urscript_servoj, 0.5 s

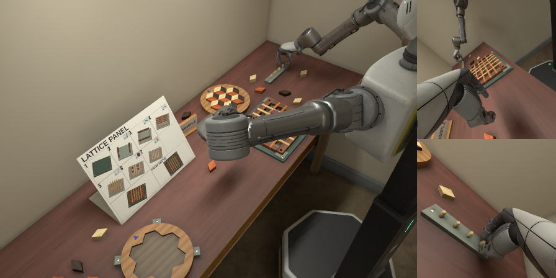R joints 79 50 -124 73 23 -12 96, 786 -306 844, 7 -7 -100, 97 26 5, 13, tips 16 37 135, 25 66 136, 7 67 135, -11 43 71. L joints 62 101 -92 131 124 -28 -65, 402 368 932, 2 -5 -100, -25 97 -5, 21, tips 14 -25 134, 17 -77 136, 7 -47 80, -11 -43 71. Torso joints 774. Base. Camera -310 999 1966, 57 -41 -71, -60 -80 -2
servoj([1.3721, 0.8720, -2.1594, 1.2803, 0.4036, -0.2163, 1.6806]) # right
rq_move(224) # right
set_thumb([0.016, 0.037, 0.135]) # right
set_index([0.025, 0.066, 0.136]) # right
set_middle([0.007, 0.067, 0.135]) # right
set_ring([-0.011, 0.043, 0.071]) # right
servoj([1.0826, 1.7709, -1.5988, 2.2815, 2.1645, -0.4962, -1.1291]) # left
rq_move(204) # left
set_thumb([0.014, -0.025, 0.134]) # left
set_index([0.017, -0.077, 0.136]) # left
set_middle([0.007, -0.047, 0.080]) # left
set_ring([-0.011, -0.043, 0.071]) # left
set_torso([0.774])
set_base([0.000, 0.000, 0.0000])

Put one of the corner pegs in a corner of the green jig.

servoj([1.3564, 0.8601, -2.1535, 1.2578, 0.4075, -0.2067, 1.6763]) # right
rq_move(254) # right
set_thumb([0.018, 0.045, 0.135]) # right
set_index([0.025, 0.056, 0.136]) # right
set_middle([0.007, 0.058, 0.135]) # right
set_ring([-0.011, 0.044, 0.072]) # right
servoj([1.0818, 1.7709, -1.5984, 2.2800, 2.1669, -0.4969, -1.1317]) # left
set_base([0.000, 0.000, -0.0001])
